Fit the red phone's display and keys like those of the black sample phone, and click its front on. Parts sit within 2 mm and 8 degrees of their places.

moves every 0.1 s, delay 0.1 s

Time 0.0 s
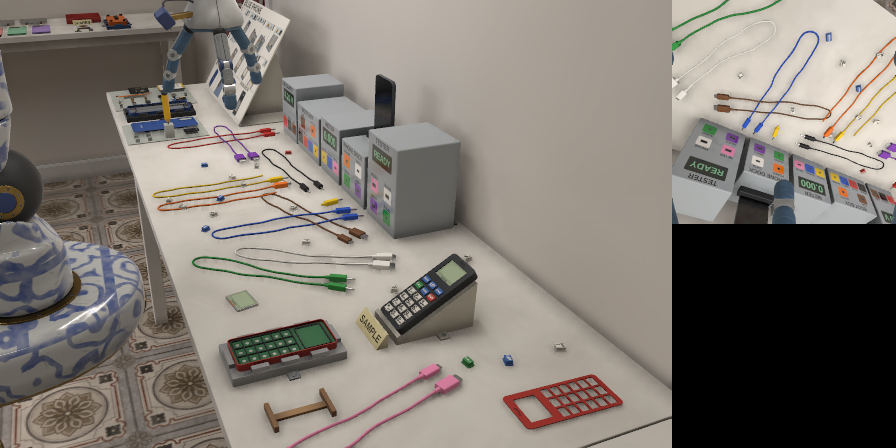C526 R454568509500600500465500594142t500418647i571541647m429541647e388507463

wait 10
R500503498t500506500i495497500m505497500
R501506495500501500500t500512500i490494500m510494500
R502510492500502500500t500511500i490494500m510494500
R502513490500502500500t500509499i491495499m509495499
R502517487500502500500t500506500i491495500m509495500
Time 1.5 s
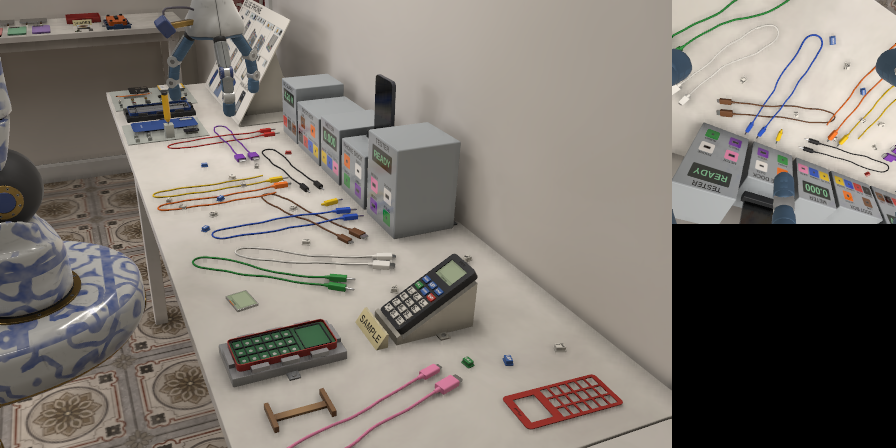C526 R455572507500600500466500594124t500430647i561535647m439535647e388507462

R503520484500503500500t500505500i490495500m510495500
R504524481500504500500t500506500i490494500m510494500
R504526479500504500500t500507500i490494500m510494500
R504528479500504500500t500508500i490494500m510494500
R504528478499504499500t500508500i490494500m510494500
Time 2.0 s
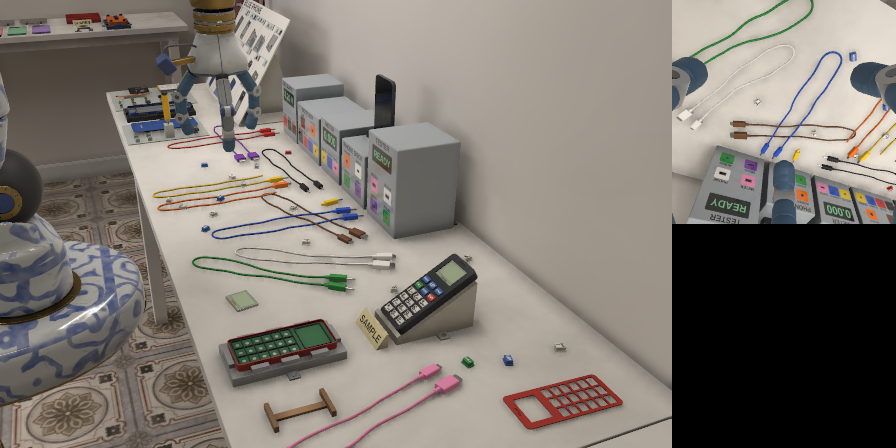C526 R457584498500600501472499596096t500439647i547527647m453527647e386507461

R504528478499504499500t500508500i490494496m510494496
R504528478500504500500t500508500i490494492m510494492
R504528478500504500500t500508500i490494488m510494488
R504528479500504500500t500510498i496498494m504498494
R504528479500504500500t500512492i497498494m504498494
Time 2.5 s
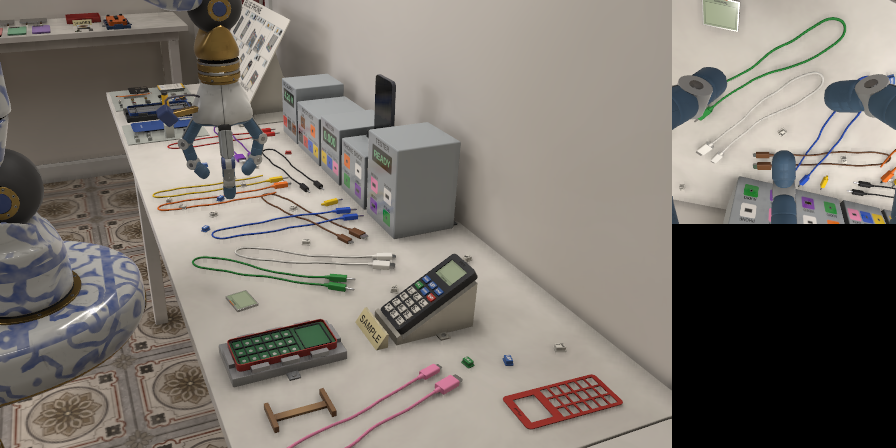C526 R459599486500600500479500598063t500452647i531518638m469518638e388507461

R504528479499504500500t500512489i498499496m502499496
R504528478499504499500t500510489i499499499m501499499
R503527478500504499500t500512496i490494495m509495495
R504527478500504500500t500498502i499500499m501500499
R504527480499504500500t500499500
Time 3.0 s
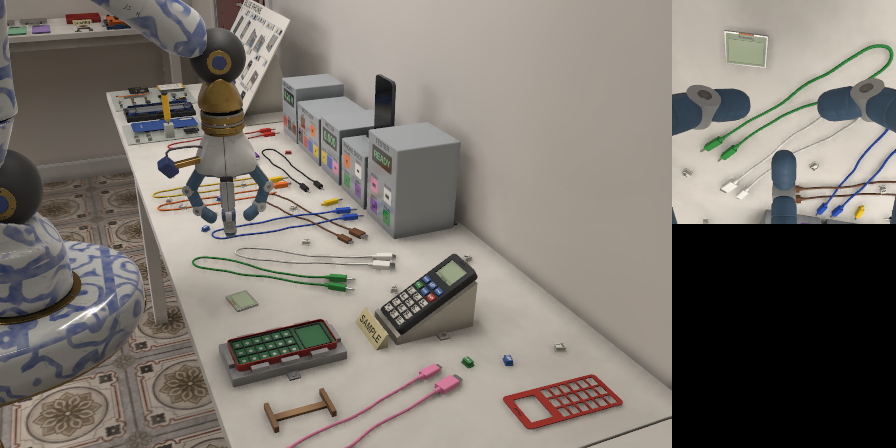C526 R461614475500600501486499599043t500470635i525514633m475515632e393507462

R503525482499503500500t500498497
R503521484500503499500
R502517487t500501497m499500500
R502514490500502500500
R501511494
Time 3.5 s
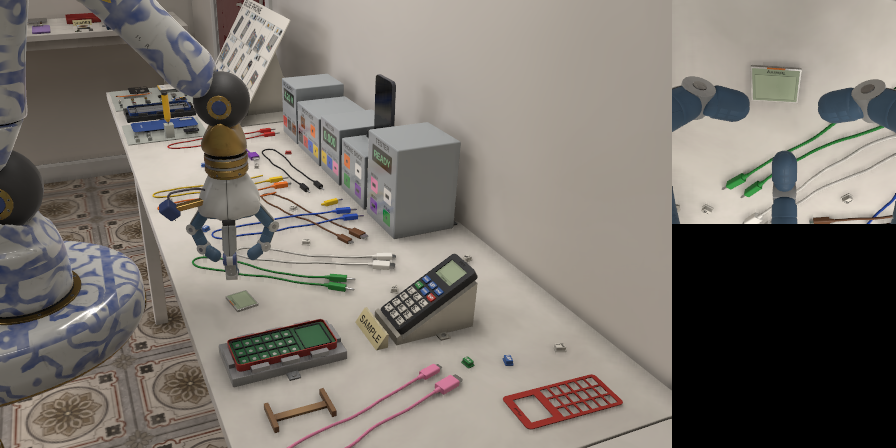C526 R463625467500600501491499600048t500468633i527516632m473516632e402508463

R501508495499501500500
R500506497
R500505498
R500503499
R500502499
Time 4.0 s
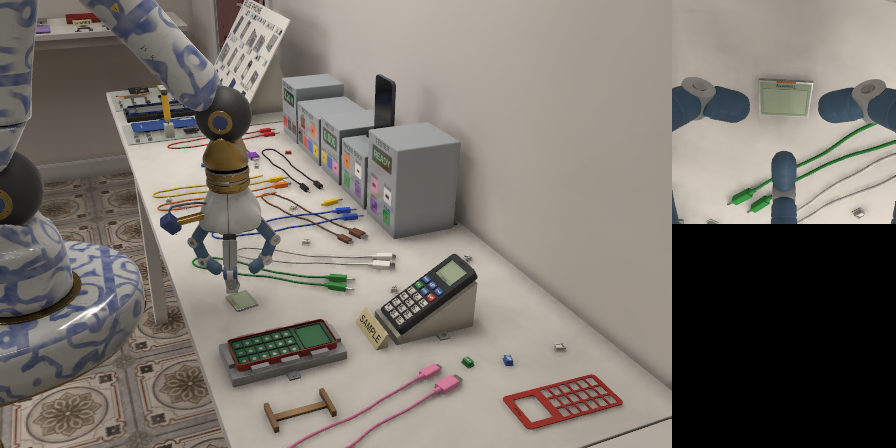C526 R463629465500600500492500600048t500468632i527516632m473516632e406509464

R500502500
hold
R500501500
hold
hold
hold
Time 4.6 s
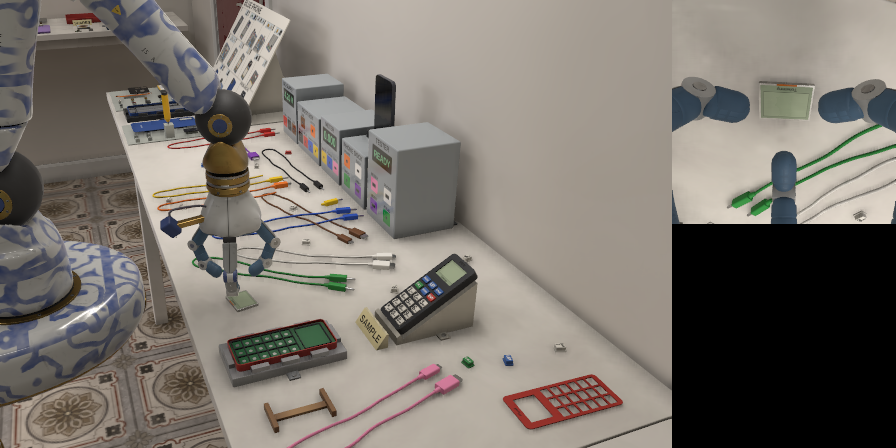C526 R463630465500600500492500600048t500468632i527516632m473516632e407510464

R501510501500502500500
R501519502500504500500
R501521501500504500500
R500516501
R499511500501501499500
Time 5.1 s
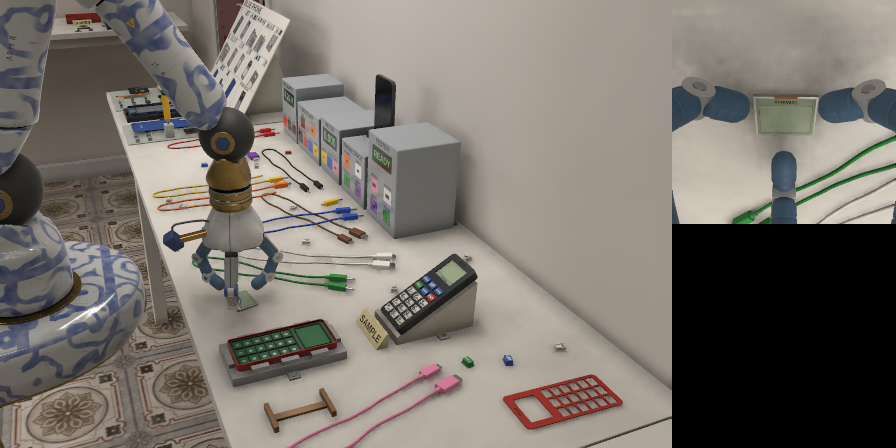C526 R463637465499600500497500600048t500468632i527516632m473516632e412511466

R499508500
R500505500
R500503500
hold
R500500500
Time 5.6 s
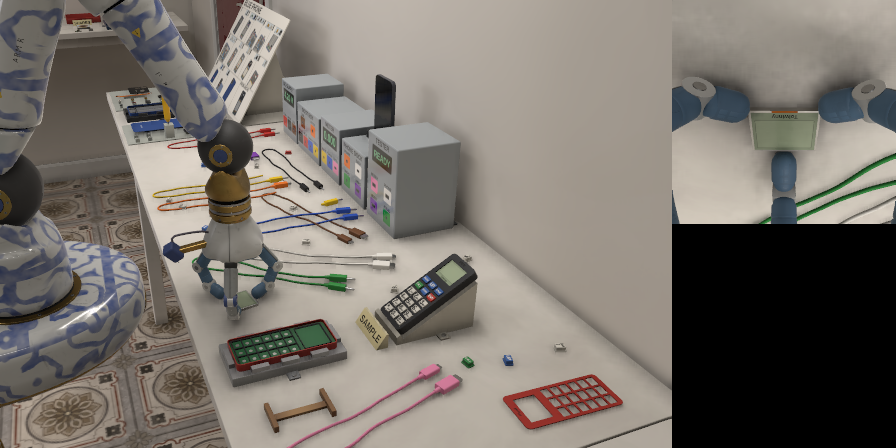C526 R463640465500600500497500600048t500468632i527516632m473516632e415512466

Rt500502500i498498500m502499500
Rt500504500i496497500m504498500
hold
Ri498499500m501499500
Rt500499500i498499499m502499499
Rt500501499i495498497m505497497
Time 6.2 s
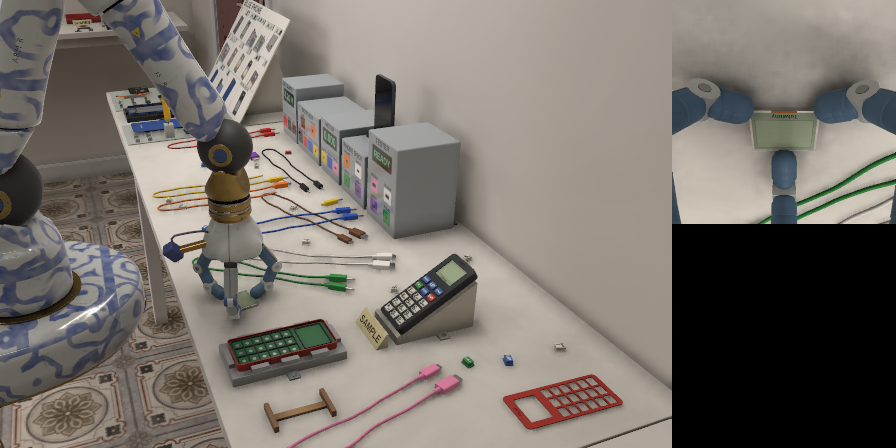C526 R463640465500600501497499600043t500471633i525514633m474515633e415512466

hold
Rt500504498i494497498m506496498
hold
Ri495497499
hold
R500500500
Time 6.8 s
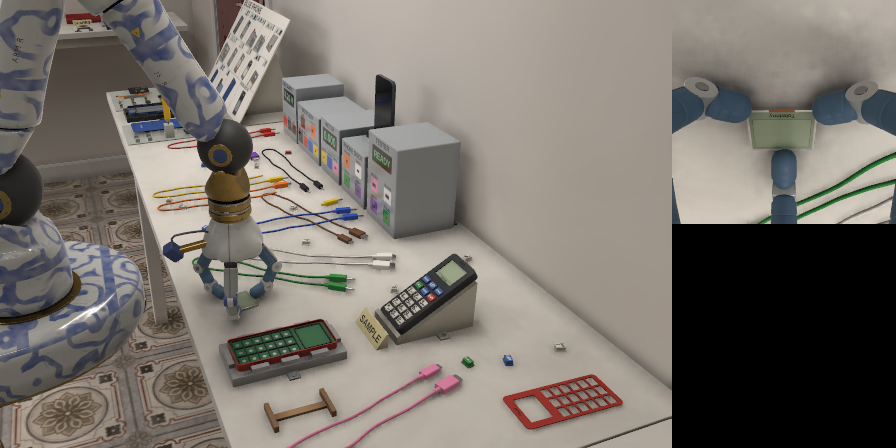C526 R463640465500600501497499600043t500469633i524514632m475514632e415512466

R501497499
R502492498
R506485494499502500500
R512479488499503500500
R523476476500504501500
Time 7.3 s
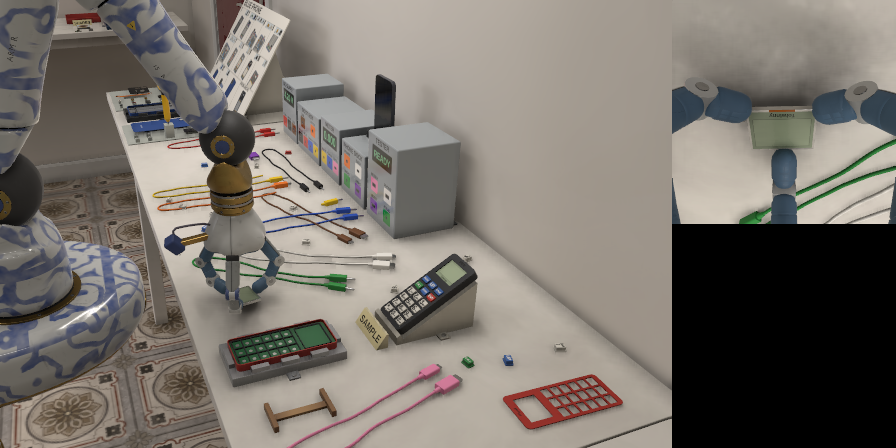C526 R465635464500600500499500600043t500469633i524514633m475514633e413511465

R532477465500506501500
R540486458500507500500
R542494456500507500500i496496497
R537499461499506500500
R529500469499505499500
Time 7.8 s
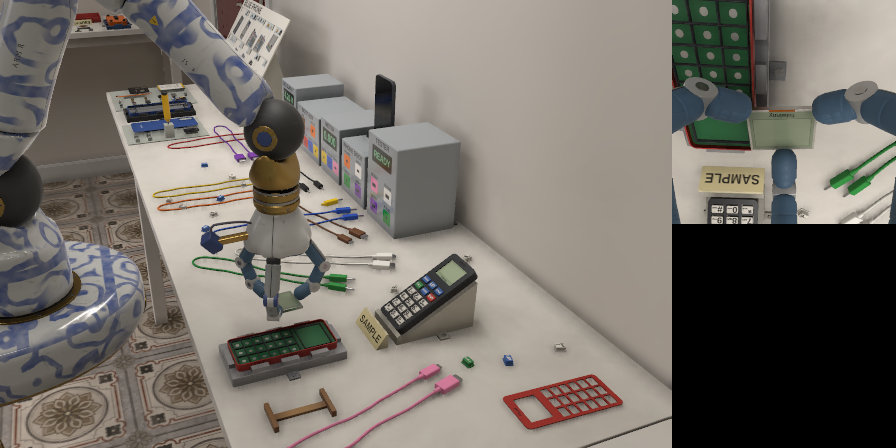C526 R483627445499600501510499600043t500469633i525514633m475514633e420514461

R518502481
R511505489500502499500
R505506495
R502505498
hold
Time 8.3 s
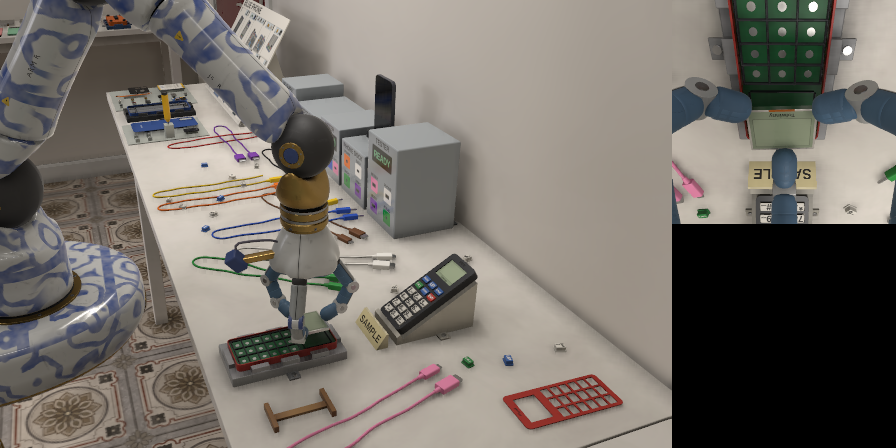C526 R491629437500600500514500599043t500469633i525514633m475514633e429519458

R500501500
hold
Ri496496498m504495497
hold
hold
R500505501500501500500
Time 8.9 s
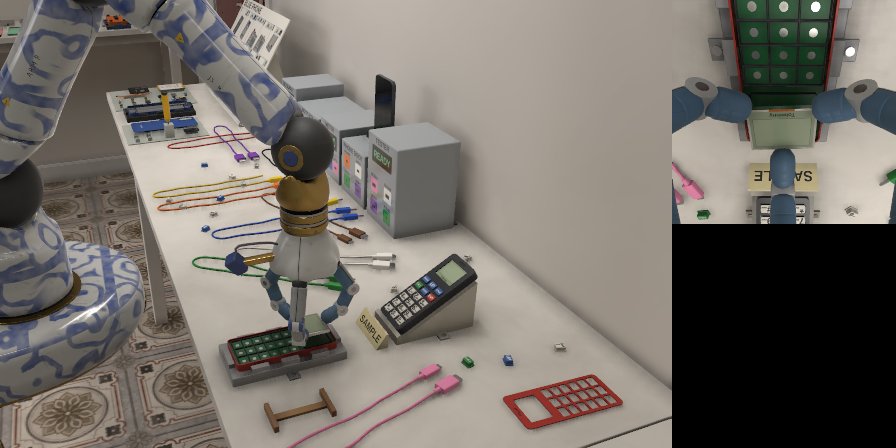C526 R491630437500600500514500599043t500469633i525513633m475513633e429519458

R501510502500502500500
R501510501500502500500
R500506500
R500503500
R500502500
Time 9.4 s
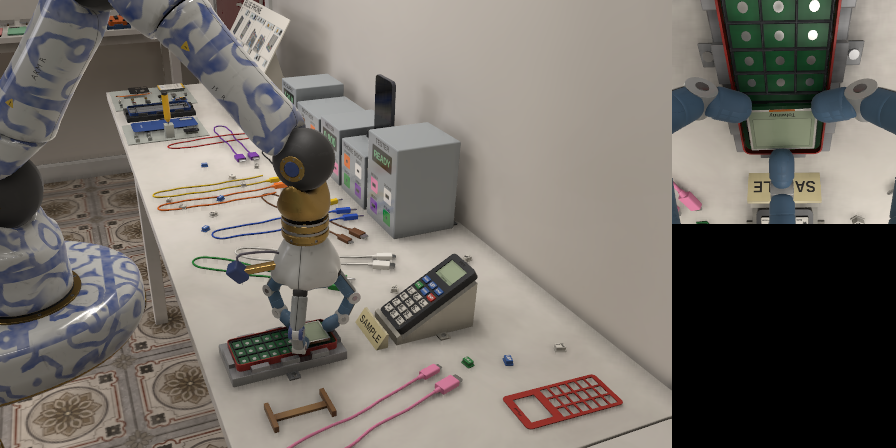C526 R491633437500600500516500599043t500469633i525513633m474513633e431520458

hold
hold
Rt500503499i496497499m505498499
Rt500501500i499499500m502499500
Rt500500501i501500500m499500500
Rt500499501i501501500m498501500
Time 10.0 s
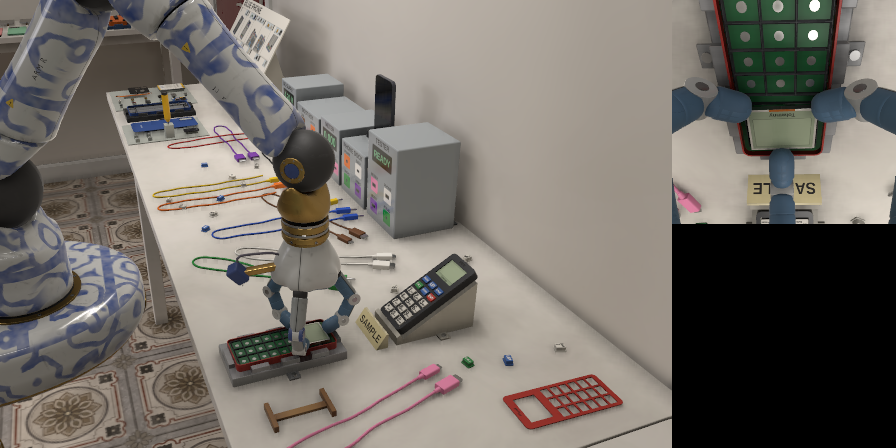C526 R491634437500600500516500599043t500469633i525513633m475513633e432520458

R500499500t500498503i502502500
Rt500497503i503502500m497502500
R500498500
Rt500498501
Rt500498500
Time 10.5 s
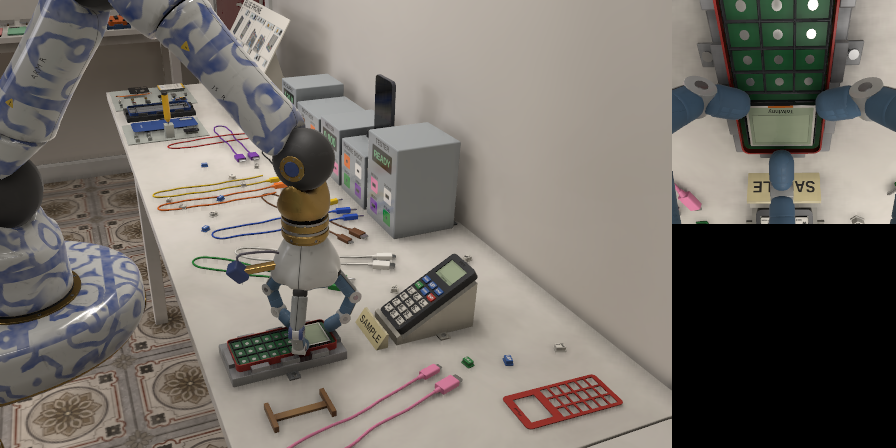C526 R491633437500600500516500599048t500468635i528514633m472514633e431520458

Rt500499499
Rt500500498
Rt500500499
R500498502t500504498i496499500m505499500
R501492506500501500500t500511499i491496500m510496500
R504488515500503500500t500512499i489495500m511495500
R508488529500505500500i489495500m510495500
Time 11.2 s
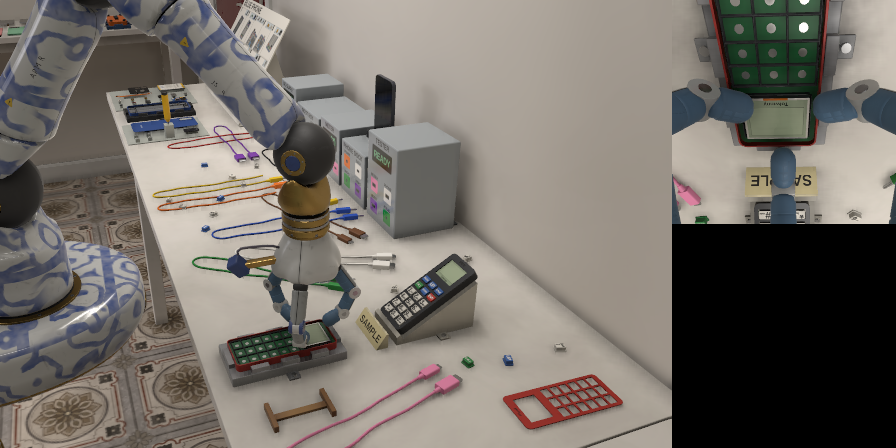C526 R491631439500600500517500598038t500473633i524513633m477513633e431520459

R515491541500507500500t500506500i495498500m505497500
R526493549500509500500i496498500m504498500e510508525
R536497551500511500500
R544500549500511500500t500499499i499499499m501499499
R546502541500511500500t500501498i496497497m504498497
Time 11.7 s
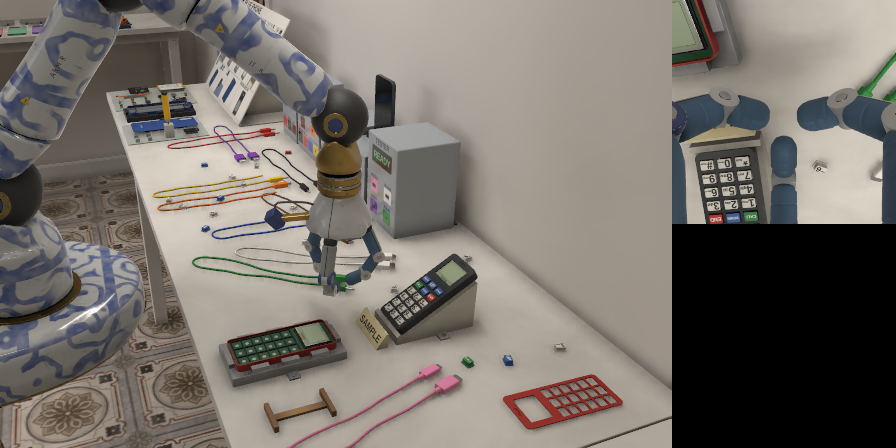C526 R504628462500600500532501595020t500481633i515509633m485509633e434522469

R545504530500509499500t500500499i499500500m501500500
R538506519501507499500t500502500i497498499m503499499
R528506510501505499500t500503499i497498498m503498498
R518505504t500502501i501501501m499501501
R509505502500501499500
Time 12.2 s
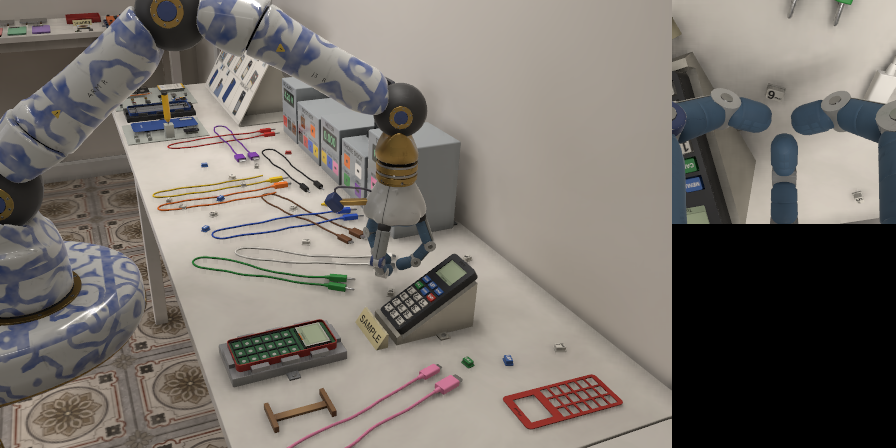C526 R522629474499600500544501590015t500482632i512507631m488507631e448536476

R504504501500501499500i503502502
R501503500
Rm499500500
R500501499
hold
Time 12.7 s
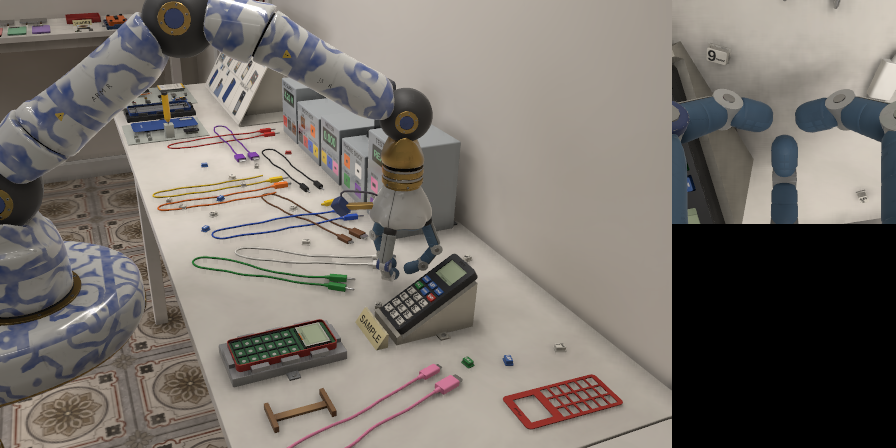C526 R524631474500600500546500589018t500483633i515509633m485509633e450538476

R500500500
hold
R500498500t500496500i504502500m496502500
R499494499500499501500t500490500i509505500m492505500
R497491497499498503500t500496500i503502500m497502500
R492490494499496503500t500494500i506503500m495503500
R486491490499493503500t500491500i508504500m492505500
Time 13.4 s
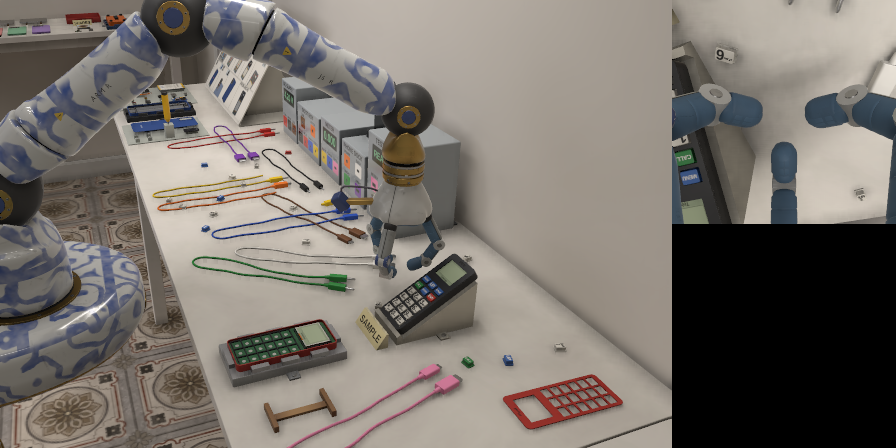C526 R523629473497600499544502590030t500477633i520512633m480512633e449538476

R479491484499489503500t500488505i513507507m487507507
R475492481500487503500t500484512i514508513m485508513
R474492481500487503500t500487512i513508512m487507512
R476492482500488503500
R480494485499489504500
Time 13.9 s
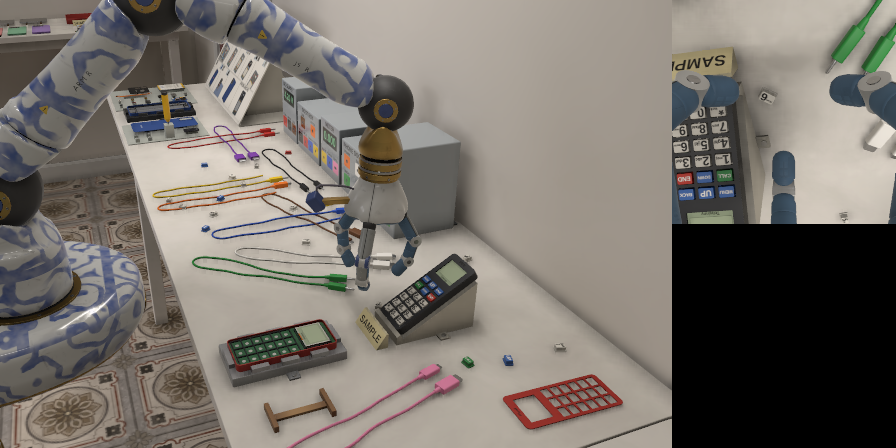C526 R512625465494600497525504597070t500458645i538521645m463521645e443530472

R484497488499492504500m499501501
R490502493499495504500
R494505496499497503500t500498500
R498506498
R499504499
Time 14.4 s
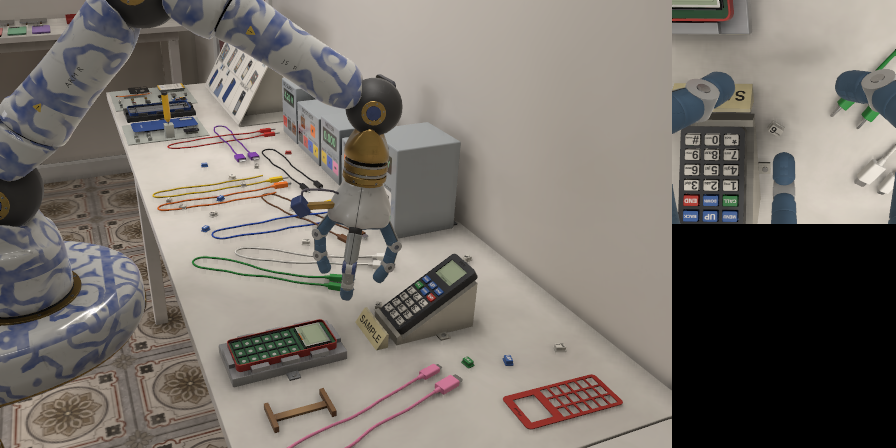C526 R506625460489599495513506599075t500456646i539523646m461523646e440527470

R500503499
R500502500
R500502500
hold
hold
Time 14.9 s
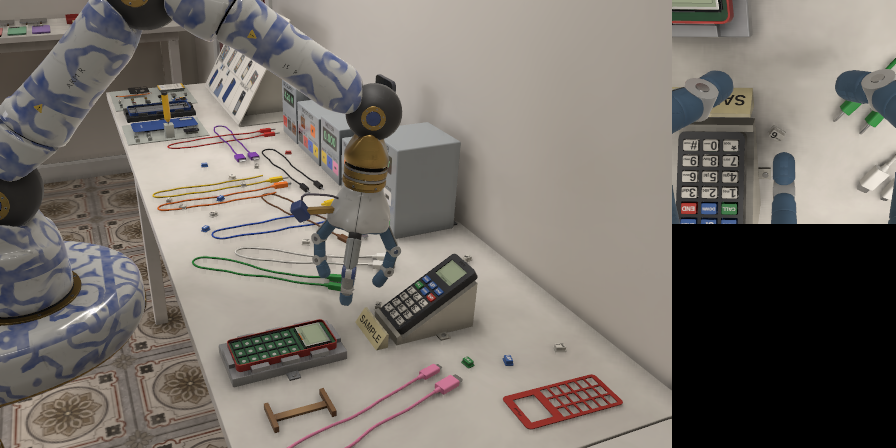C526 R506627460489599495513507599075t500455646i539523646m461523646e441528470

hold
R503505494500494499500
R506511488499488498500
R507513487498487497500
R506511490497490497500
R503509495497494497500
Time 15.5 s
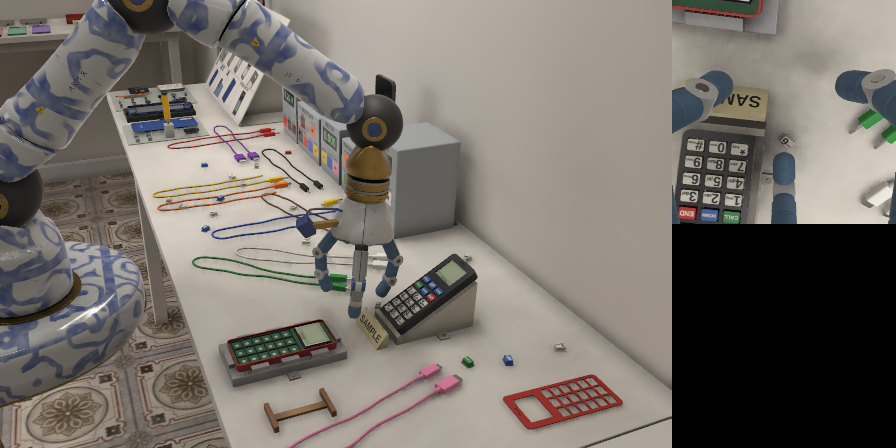C526 R508630456492599492501508600075t500455646i539523646m461523646e442529468

R501508498
R500505500499499499500e500501506
R500503500499500499500
hold
R499500500
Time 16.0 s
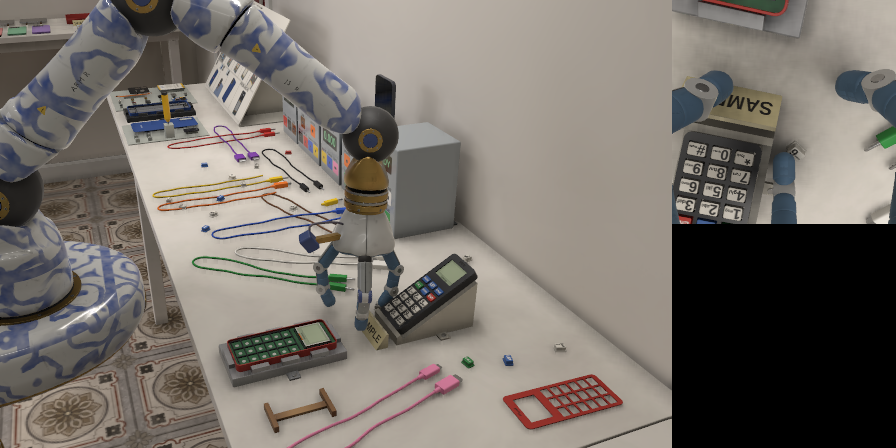C526 R509634455495599489496511599075t500455646i539523646m461523646e443530470

R499500502
R498500505
R496500509
R495499512
R494499515
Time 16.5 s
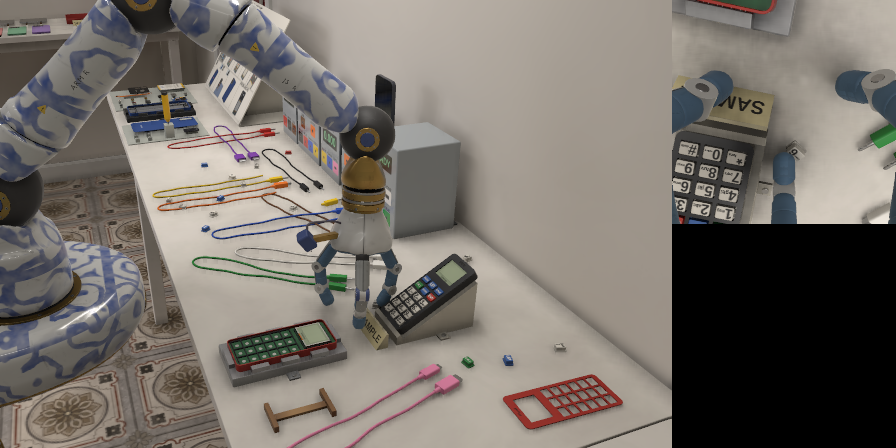C526 R508634457496599489496511599075t500455646i539523646m461523646e442529471

R493500517
R493500516
R494500514
R496500510
R498499507
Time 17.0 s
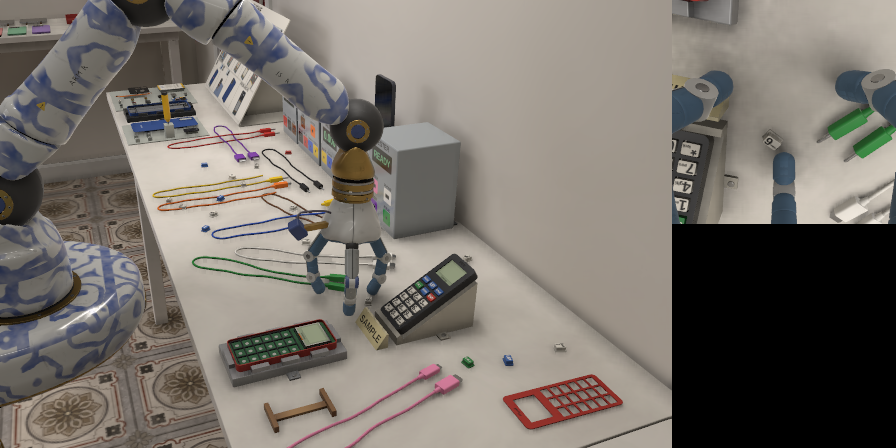C526 R505634464496599489496511599075t500455646i539523646m461523646e440528474

R499496504
R499494501
R500495500
hold
hold
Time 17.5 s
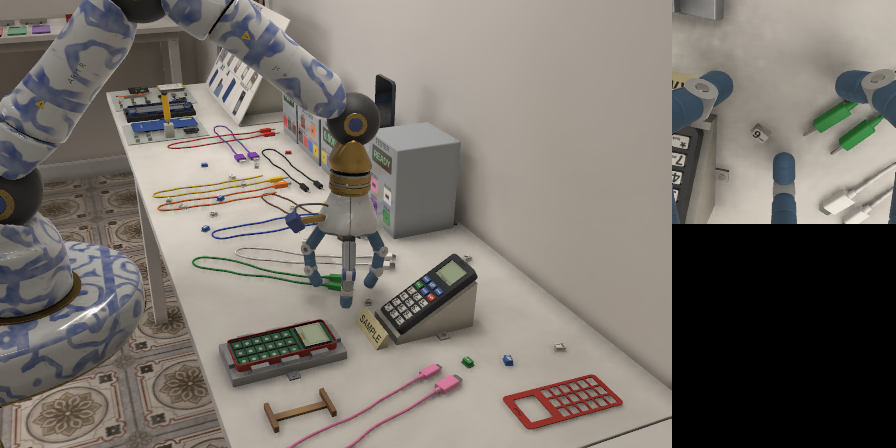C526 R504632466496599489496511599075t500455646i539523646m461523646e438527475

hold
R501493501503501499500
R503487503506502498500
R510485509508505497500
R518486516508509496500
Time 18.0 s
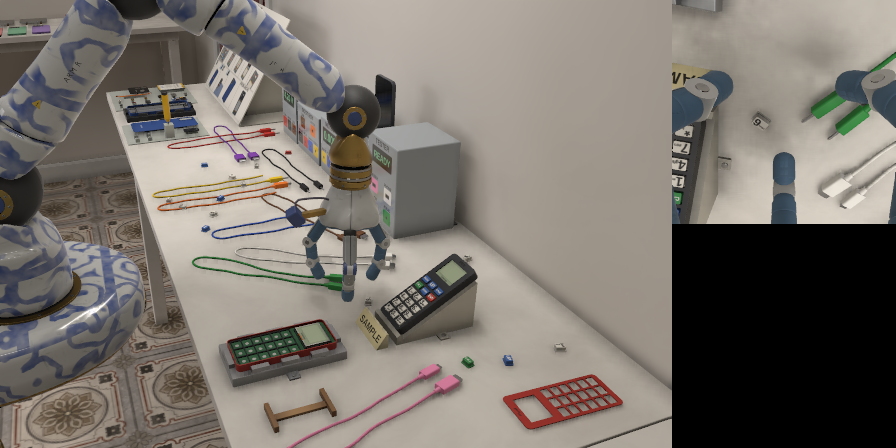C526 R505629468497600494498506600075t500455646i539523646m461523646e437525473

R522488519508510496500
R520491517508509497500
R513498511508506497500
R507505506508504497500
R503506502
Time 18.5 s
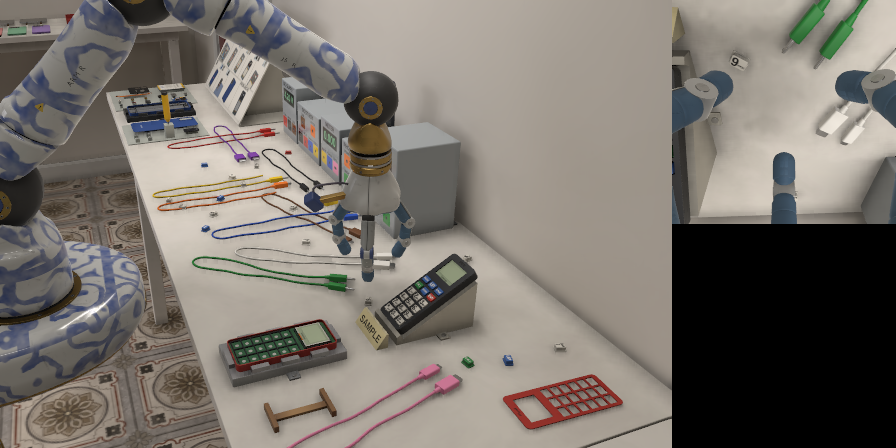C526 R514625476503600508512492599075t500455646i539523646m461523646e439527471

R501505500502501499500
R500503500
R499502500
hold
hold
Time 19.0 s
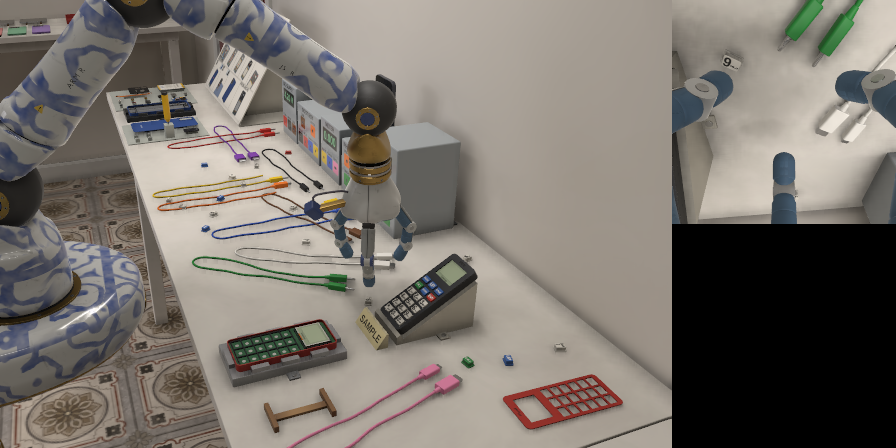C526 R514627476504599511514488598075t500455646i539523646m461523646e440527470

hold
R500508496
R499516492
R499517493
R499511496
R500506499
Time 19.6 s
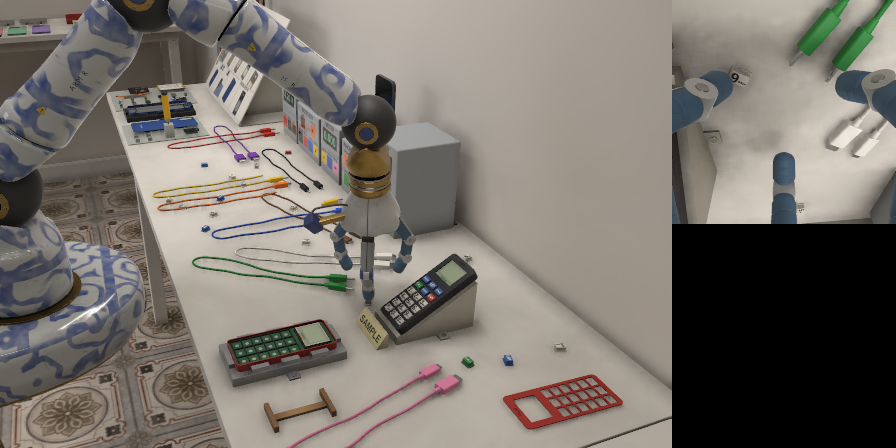C526 R514632474504599511514488598075t500455646i539523646m461523646e442529469

R500504500
hold
hold
R500500502i500500501
R500500505
